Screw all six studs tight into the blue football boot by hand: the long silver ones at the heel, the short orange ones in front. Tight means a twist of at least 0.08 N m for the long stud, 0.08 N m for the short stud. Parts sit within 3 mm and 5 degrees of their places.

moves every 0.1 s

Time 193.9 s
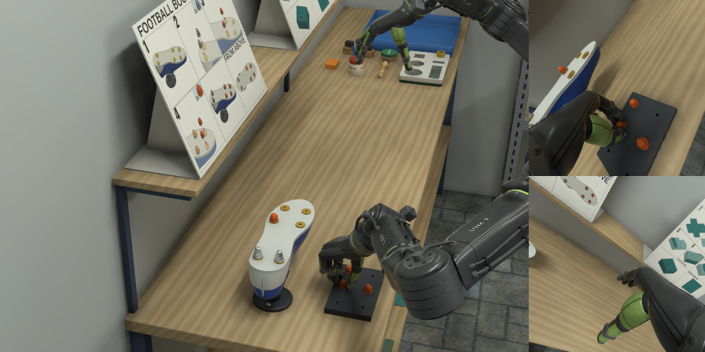C530 R565676696501600499408501539096t515488623i521606624m504606625r487607622l472604602e640663729 L538760598501600500568500426011t515468625i524442626m506441625r490460566l479461559e560692506

Lt500493498i499503499m500501499
Lt501487497i499503499m500501499r500500497l500499498
Ll501500497
L501498500t501490498i499504499m500502499
L501495500i499505498m500504498r500500497l501500498
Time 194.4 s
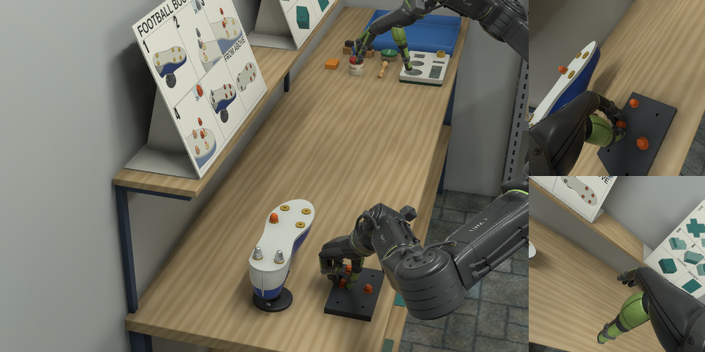C530 R565676696501600499408501539096t515488623i521606624m504606625r487607622l472604602e640663729 L538760598501600500568499426009t515465625i524441626m506440626r490460563l479461556e560692506

L500490501500498501500t501492498l500500498
L499485501500494501500
L499482502501489500500r500500497l500500498
L498481502501485500500
L496481503500483500500
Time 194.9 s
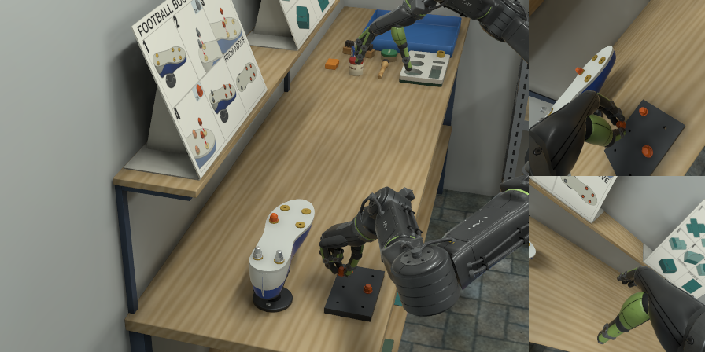C530 R565676696501600499408501539096t515488623i521606624m504606625r487607622l472604602e640663729 L537751599500600501580500440009t515465625i524442626m507441625r491460559l479460554e558691507

L496483503499483500500r499499499l500499499
L497485503500482500500
L497486503500482500500
L496487503500482500500r500499499l500499499e489498519
L496487503500482500500
